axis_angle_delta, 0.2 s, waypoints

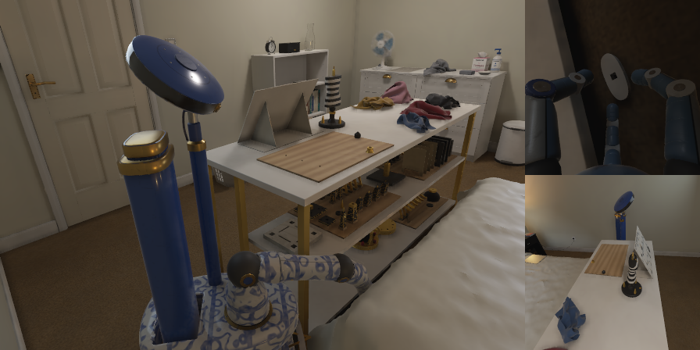R 632 346 62, 34 57 -75, -17 -75 -65, 54, tips 0 -35 146, 30 17 146, -31 18 146. Base. Camera 91 -811 1249, 4 91 -40, 100 -7 -5

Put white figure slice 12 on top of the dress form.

position: 0.0 0.1 -0.5; rotation: 0.57 0.05 -0.82 1.2; gripper: 5.4; thumb: 0.0 0.0 0.0; index: 0.0 0.0 0.0; middle: 0.0 0.0 0.0
base: 0.0 0.0 0.0
